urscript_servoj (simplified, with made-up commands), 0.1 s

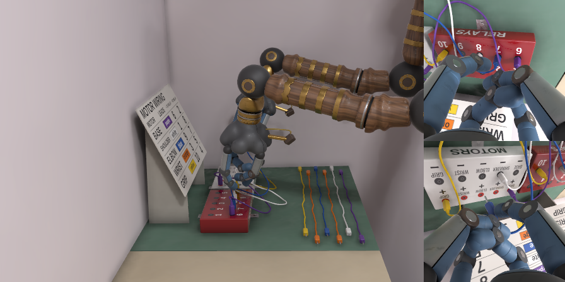R joints 20 6 -8 99 28 -87 -59, 668 -236 146, 36 40 -84, 54 65 53, 0, tips 0 18 149, 12 1 177, 0 -24 111, -17 -1 179. L joints 2 11 -18 94 11 -91 -28, 653 65 118, 18 -19 -97, -68 68 -26, 0, tips 0 -11 161, 20 0 179, 0 25 113, -20 0 179. Torso joints 604. Base. Camera 522 1474 600, 14 -96 -25, -99 -12 -6
right: servoj([0.3536, 0.0989, -0.1481, 1.7344, 0.4967, -1.5260, -1.0216])
right: rq_move(255)
right: set_thumb([0.000, 0.018, 0.149])
right: set_index([0.012, 0.001, 0.177])
right: set_middle([0.000, -0.024, 0.111])
right: set_ring([-0.017, -0.001, 0.179])
left: servoj([0.0347, 0.1899, -0.3142, 1.6442, 0.1861, -1.5898, -0.4805])
left: rq_move(255)
left: set_thumb([0.000, -0.011, 0.161])
left: set_index([0.020, 0.000, 0.179])
left: set_middle([0.000, 0.025, 0.113])
left: set_ring([-0.020, 0.000, 0.179])
set_torso([0.604])
set_base([0.000, 0.000, 0.0000])

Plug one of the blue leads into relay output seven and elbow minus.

right: servoj([0.3440, 0.0646, -0.1433, 1.6949, 0.5289, -1.4048, -0.9927])
right: set_thumb([0.000, 0.021, 0.147])
right: set_index([0.008, 0.001, 0.175])
right: set_middle([0.000, -0.026, 0.114])
right: set_ring([-0.014, -0.001, 0.178])
left: rq_move(254)
left: set_index([0.021, 0.001, 0.179])
left: set_middle([0.000, 0.026, 0.113])
set_base([0.000, 0.000, 0.0001])
